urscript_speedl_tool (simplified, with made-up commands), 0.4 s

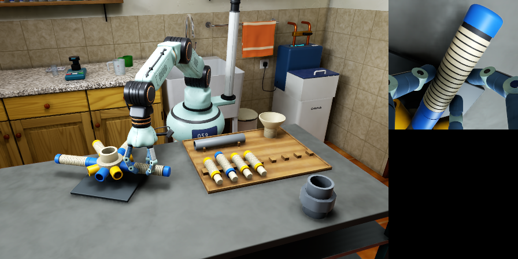R -176 522 781, -3 99 -12, -25 -12 -96, 40, tips 0 -32 147, 21 15 145, -20 16 145. Base. Camera 594, -1 44 90, 100 2 0

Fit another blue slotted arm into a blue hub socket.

speedl(in_tool([0.016, -0.005, -0.061, 0.01, 0.01, -0.09]), a=5)
rq_move(153)
set_thumb([0.000, -0.012, 0.000])
set_index([0.021, 0.009, 0.003])
set_middle([-0.025, 0.007, 0.003])
set_base([0.000, 0.000, 0.000])
